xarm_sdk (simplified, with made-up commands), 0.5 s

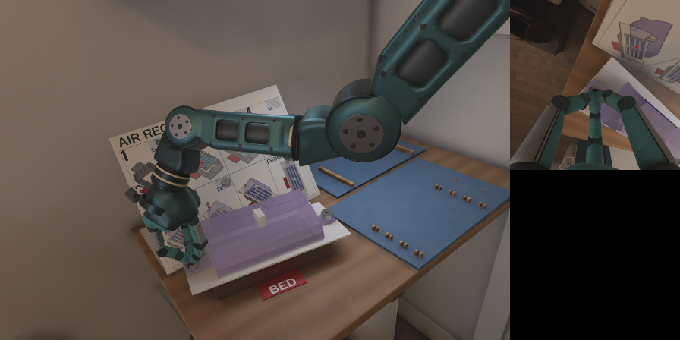R 366 400 82, 0 -6 -100, 16 -99 6, 0, tips 0 -6 151, 5 3 152, -5 3 152. Base. Camera -157 422 525, 83 -27 -49, -37 -92 -12
arm.set_servo_cartesian([365.6, 399.7, 82.4, 176.8, 0.5, 9.2])
arm.set_gripper_position(0)
arm.move_thumb(0.0, -6.1, 151.4)
arm.move_index(5.1, 2.9, 152.0)
arm.move_middle(-5.3, 3.1, 152.1)
base.move(0.0, 0.0, 0.0)

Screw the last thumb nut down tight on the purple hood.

arm.set_servo_cartesian([365.3, 398.7, 85.3, 176.5, 0.0, -3.5])
arm.move_thumb(0.0, -0.2, 148.5)
arm.move_index(-4.7, -2.9, 146.2)
arm.move_middle(4.6, -2.9, 146.1)
base.move(0.2, 0.0, 0.0)
